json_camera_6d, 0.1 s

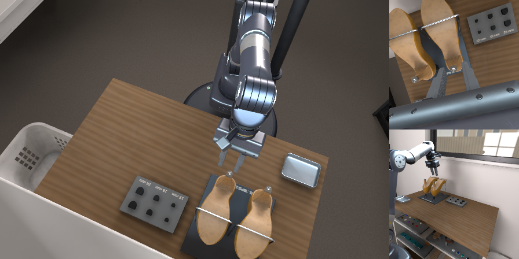R 89 88 755, -16 71 68, -92 -36 16, 31. Base. Camera 978, 2 -46 -89
{"arm": {"position": [0.089, 0.088, 0.755], "rotation": [-0.364, 0.599, -0.714, -0.918, -0.361, 0.165], "gripper": 0.031}, "base": [0.000, 0.000, 0.000]}

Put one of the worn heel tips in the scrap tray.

{"arm": {"position": [0.091, 0.093, 0.764], "rotation": [-0.364, 0.599, -0.713, -0.918, -0.361, 0.165], "gripper": 0.031}, "base": [0.000, 0.000, 0.000]}
